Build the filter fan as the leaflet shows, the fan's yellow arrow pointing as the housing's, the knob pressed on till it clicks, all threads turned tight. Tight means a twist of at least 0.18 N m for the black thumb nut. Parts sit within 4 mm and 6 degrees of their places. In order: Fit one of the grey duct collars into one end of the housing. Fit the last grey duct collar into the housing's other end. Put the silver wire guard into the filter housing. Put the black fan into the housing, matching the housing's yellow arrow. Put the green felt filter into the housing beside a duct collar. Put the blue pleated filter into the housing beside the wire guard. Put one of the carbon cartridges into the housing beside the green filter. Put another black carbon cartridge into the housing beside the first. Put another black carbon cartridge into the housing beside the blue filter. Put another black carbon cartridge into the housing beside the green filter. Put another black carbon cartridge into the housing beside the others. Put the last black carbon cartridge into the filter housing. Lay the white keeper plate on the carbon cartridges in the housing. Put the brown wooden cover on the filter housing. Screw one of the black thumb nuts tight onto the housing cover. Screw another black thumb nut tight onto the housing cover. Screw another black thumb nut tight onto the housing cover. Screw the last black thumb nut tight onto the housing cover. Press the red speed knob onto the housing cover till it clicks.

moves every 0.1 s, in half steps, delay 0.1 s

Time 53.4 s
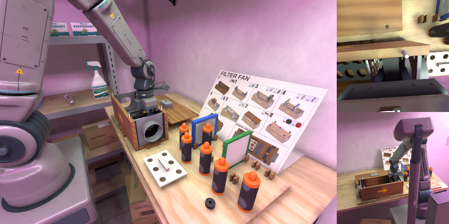C525 R476583395501600500549500413031e439461346

hold
hold
R500480500
R500456500
R500426500
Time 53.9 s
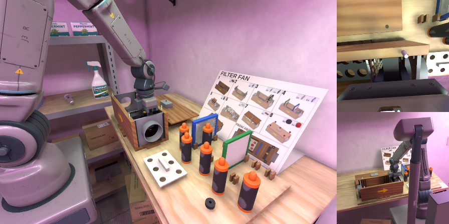C525 R476582395500600500548500413031e438460346

R500408498
R507404495
R515416490
R537444479
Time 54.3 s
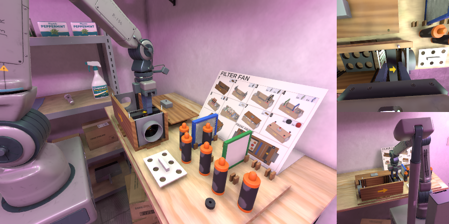C525 R476564394501600500549500413031e426456340

R559470465
R579488454
R590496447
R594500444
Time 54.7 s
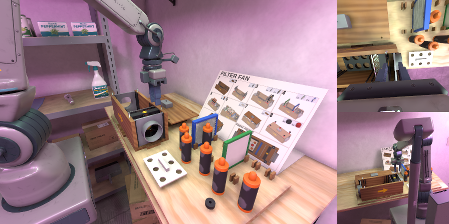C525 R487556388500600500549500413031e427456338

R596500442
R594500442
R594500444
R594500444
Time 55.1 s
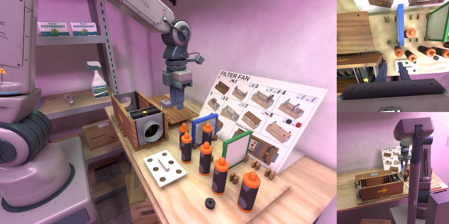C525 R507555376500600500549500413031e438459337

R594502444
R594502444
R594500444e565536480
R594500444
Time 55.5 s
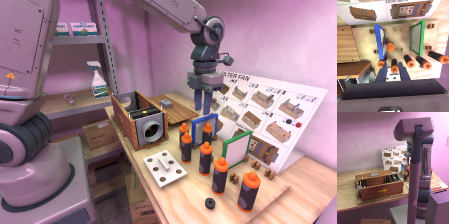C525 R527556364500600500549500413031e451465335

R590502445
R577514454
R559528463
R535538478
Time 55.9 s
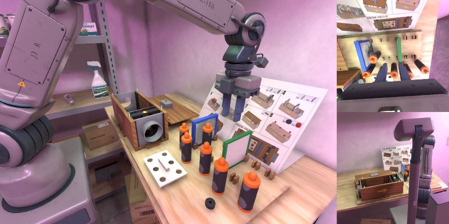C525 R546557352500600500549500413031e464473331

R515540490500500500500
R504526499
hold
hold
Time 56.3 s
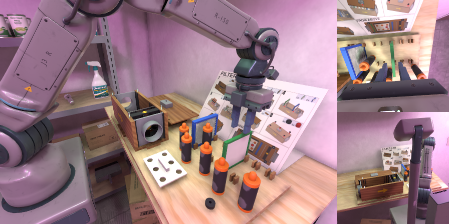C525 R551564349499600500549500413031e469478330

hold
hold
hold
hold
R500520500
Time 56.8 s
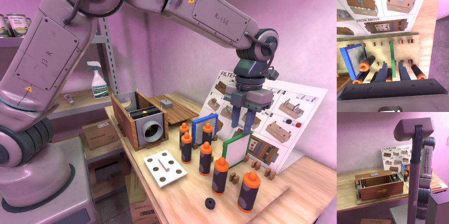C525 R551564349500600500549500413031e469478330

R498542500498502500500
R498558498
R500558498
R500556498
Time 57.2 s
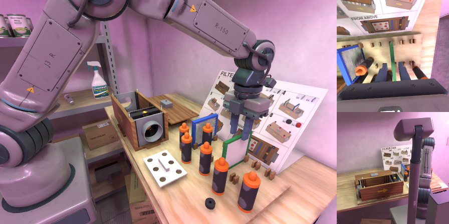C525 R550571349500600499548499412031e471479331

R500552500
R500548502
R500540500
R500524500
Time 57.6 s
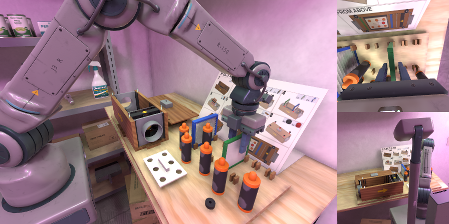C525 R550583349500600499548499412031e475483331

hold
hold
hold
R500500500
R500500500500500500492
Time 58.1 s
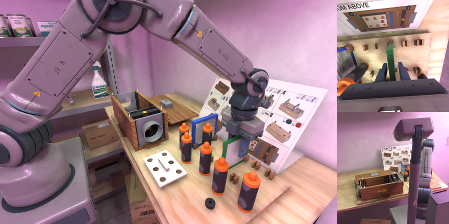C525 R550586349500600499548499412031e476484331

hold
R500500500500500500492
hold
R500500500500500500494
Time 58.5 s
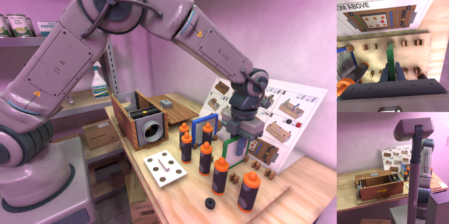C525 R550586349500600499548499412015e476484331

hold
R500500500500500500497
hold
R500500500500500500497
R500500500500500500497
R500500500500500500497
R500500500500500500497
R500500500500500500497
R500488500500500500497
R500468500500500500497
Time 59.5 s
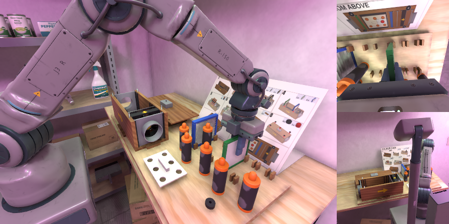C525 R550586349500600499548499412009e476484331

R498438500500500500497
R498410500500500500497
R500394500500500500497
R500388500500500500497
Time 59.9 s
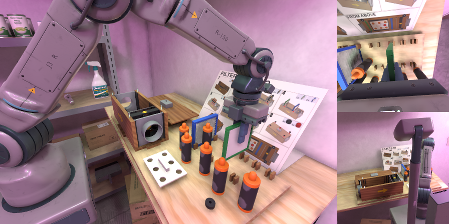C525 R550571349500600499548499412009e472480331

R498388502500500500497
R495388505500500500497
R484394516500500500497
R466404530500500500497
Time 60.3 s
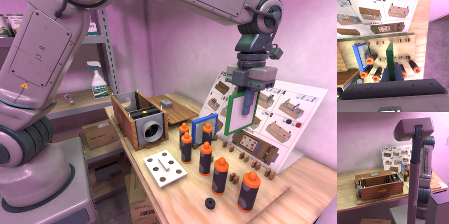C525 R550547350500600499548499412009e465474331

R448424546500500500497
R431448562502500498497e442462509
R424472571502500498497
R418488574502500498497
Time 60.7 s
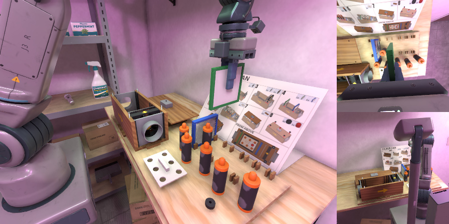C525 R538533361501600500548500412009e455467333

R417496578500500498497
R417500578501500496497
R417500576503500496497
R416500574502500498497
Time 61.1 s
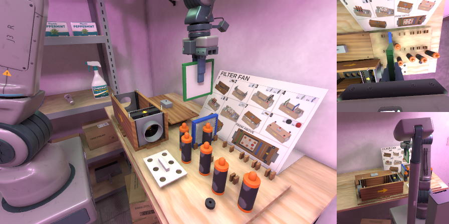C525 R520532377504600501548499412009e442461337

R418498574502500498497
R417500576502500498497
R417500576502500498497
R417500576502500498497
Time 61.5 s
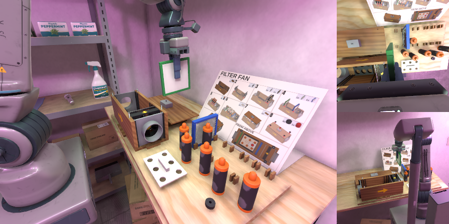C525 R503532393506600502548499412009e432458339

R417498576502498498497
R417500576502500498497
R415500576500500498497
R417500576500500498497
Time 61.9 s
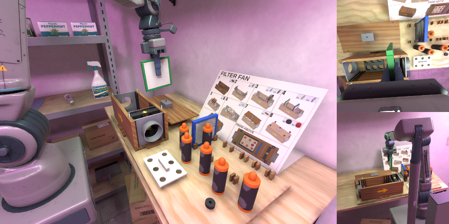C525 R485532409508600503548499412009e425456341

R417500576502500498497
R417500576502500498497
R417498576502498498497
R417500576502498498497
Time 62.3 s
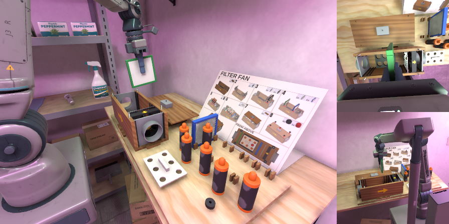C525 R468532425510599504548499412009e424457345

R418500574502500498497
R417500576502500498497
R422500572503500496497e515514542
R429500567502500498497
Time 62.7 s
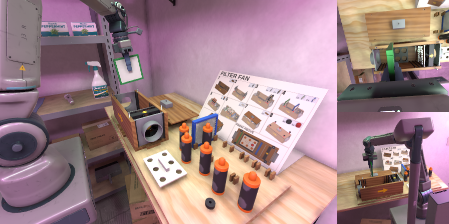C525 R450532442511599505548499412009e424458353

R445506549502500498497
R466518530502500500497
R484520514502500500497
R497510504500500500497
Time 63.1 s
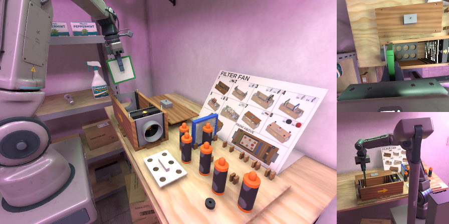C525 R440535451512599506548499412009e426461361

R500502500500500500497
R500500498500500500497
R500500498500500500497
R500498498500500500497
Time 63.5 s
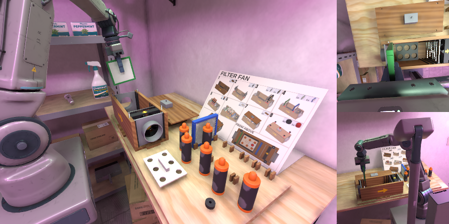C525 R440536451513599506548499412009e427462361

R500498500500500500497
R500500500500498500497
R500500500500498500497
R500500500500500500497
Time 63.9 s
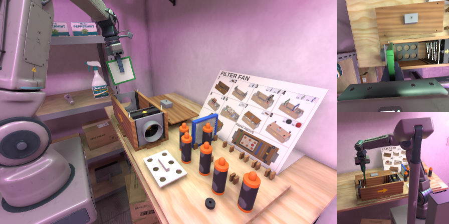C525 R440536451513599506548499412009e427462361

R500500500500502500497
R500500500500500500497
R500512498500500500497
R500538498500500500497
R500558498500500500497
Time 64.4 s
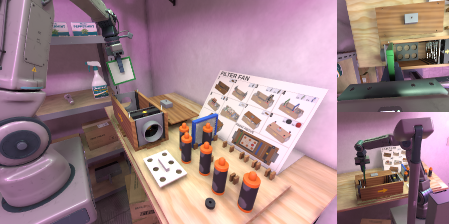C525 R440536451513599506548499412009e427462361

R500562500502500502497
R500554498502500502497
R500542498500500500497
R498528498500500500497
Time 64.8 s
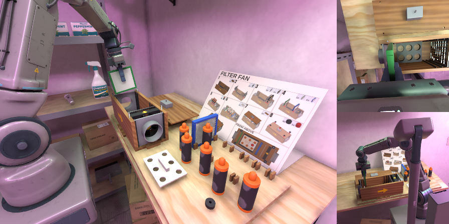C525 R440549451512599507548500412009e428463364

R494514497500500502497
R496510497497500508497
R504514501492500515497
R508524503490500517500
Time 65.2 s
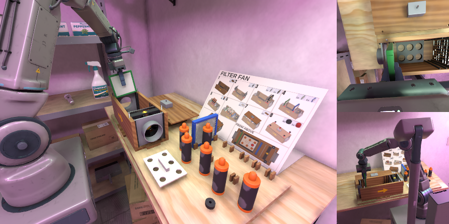C525 R439553451510599506548500412009e430464365

R507528505492500513500
R504534503495500507500
R504544501
R504556501500500500497
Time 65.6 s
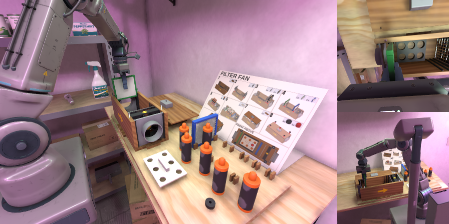C525 R441559451500600500548500412009e435468370

R502568500502500500497
R500572500
R500568500
R500556500
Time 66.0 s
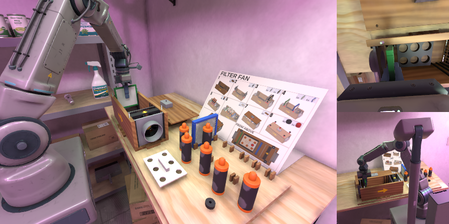C525 R441573451500600500548500412009e438471374

R500542500e516518516
R500528498
R500516498
R500506500
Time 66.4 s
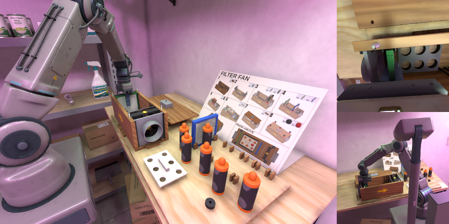C525 R441582451500600500548500412009e441475378

hold
hold
R500504500500500498510
R500504500500500498509
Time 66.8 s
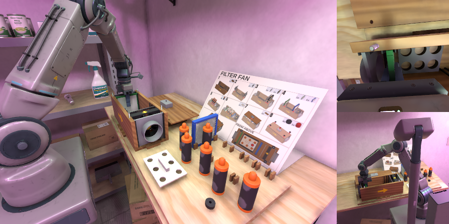C525 R441583451499600500548500412009e441475378

hold
R500498498500500500500
hold
hold
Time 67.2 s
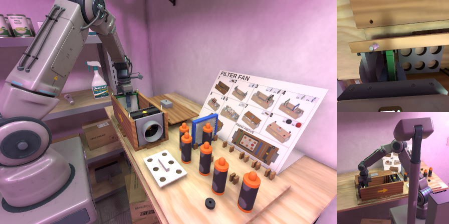C525 R441583451500600500548500412018e441476379

hold
hold
R500478500500500500514
R500454500
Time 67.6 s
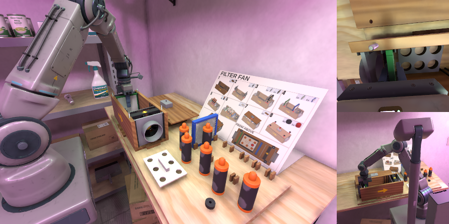C525 R441583451500600500548500412018e441475379

R500422500
R502404498
R509404495
R518418486
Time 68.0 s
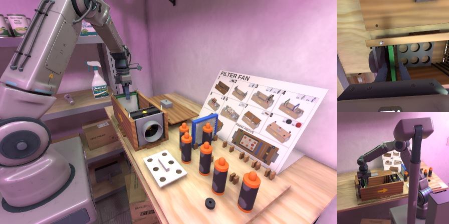C525 R441569451500600500548500412032e438471373

R540446471
R562472456
R580490444
R589496437
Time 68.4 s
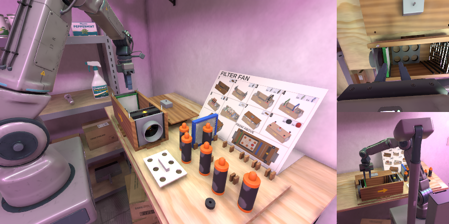C525 R449556446500600500548500412032e436466365

R593500434
R593500434
R593500436e521496464
R591500435e523498465
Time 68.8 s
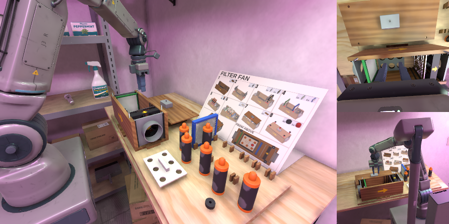C525 R468556432499600500548500412032e439464356

R591500433
R591500433
R593500434
R593500436
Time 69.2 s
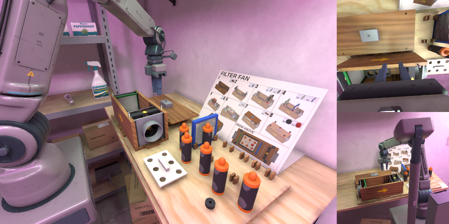C525 R487556418499600500548500412032e444464350

R593500436
R591500433
R591500433
R591500433
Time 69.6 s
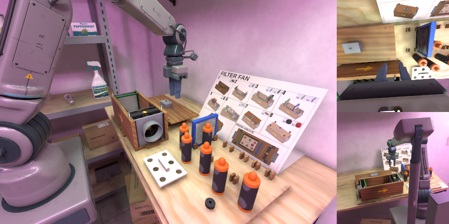C525 R507556404499600500548500412032e450466345

R591500435
R589502435e546526476
R578514446e543528477
R560526457
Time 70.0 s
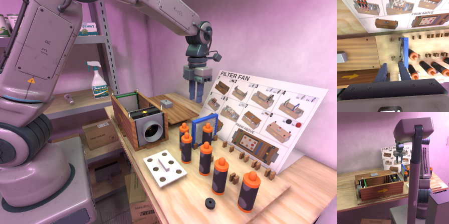C525 R526556390499600500548500412032e459470341

R538538475
R518540488
R504528497
R500510500500500498500
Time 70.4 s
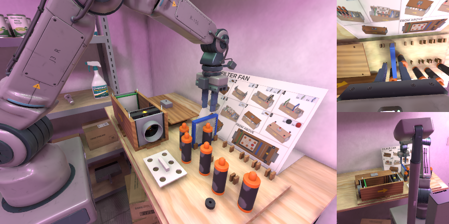C525 R535563384499600500548500412032e466475339

hold
hold
hold
hold
hold
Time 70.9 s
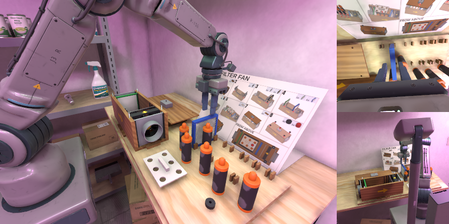C525 R535564384500600500548500412032e466475339

R500520498
R500542498
R502556498
R500558500
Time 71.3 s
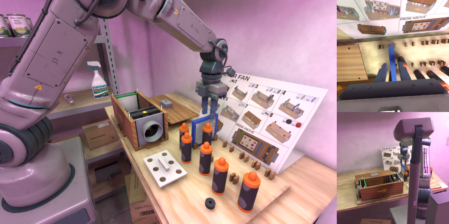C525 R535570383500600500548500412032e467476339

R500556500
R500552500
R500546500
R500540500
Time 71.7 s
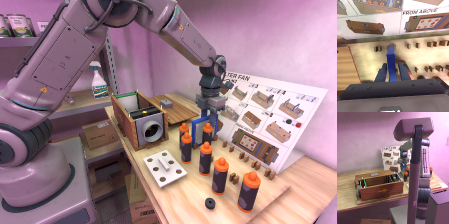C525 R535582383500600500548500412032e471480340

R500524500
hold
hold
hold
R500500500500502500492
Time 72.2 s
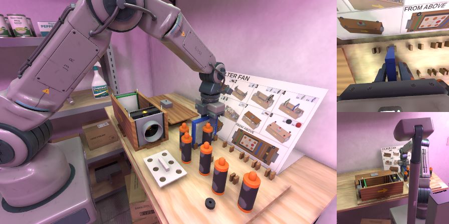C525 R535586383500600500548500412032e473482341

hold
R498500500500500500492
hold
R500500500500500500493
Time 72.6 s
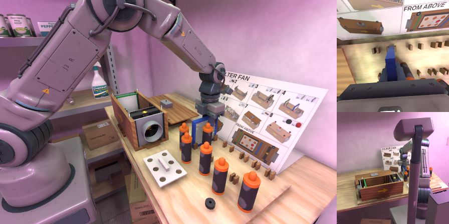C525 R535586383500600500548500412016e473482341

hold
R500500500500500500494
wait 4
R500478500
R500454500
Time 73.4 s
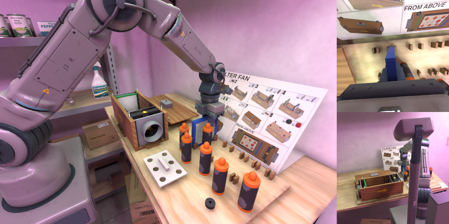C525 R535586383500600500548500412016e473482341

R500424500
R500406500e474472486
R502392500
R500390498
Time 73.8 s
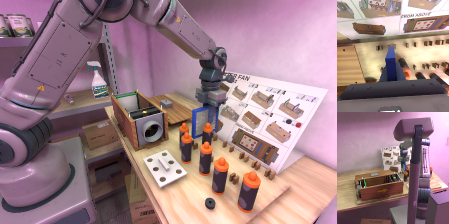C525 R535572384500600500548500412016e468477339

R496390501
R489394505
R474400511
R455410518
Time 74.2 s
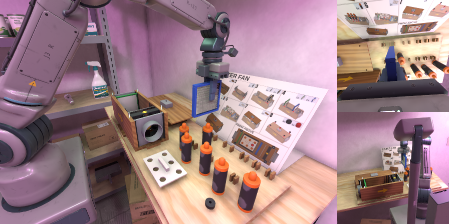C525 R535549384500600500548500412016e461472338

R430430527500500498500
R413452533503500494500
R405474536503500494500
R400490537503500494500
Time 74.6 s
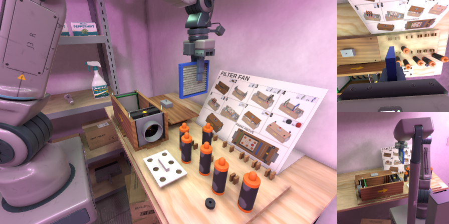C525 R521533389502600501548500412016e448464339

R400498539503500494500
R398500537503500496500
R398500537503500496500
R398500537504500497500
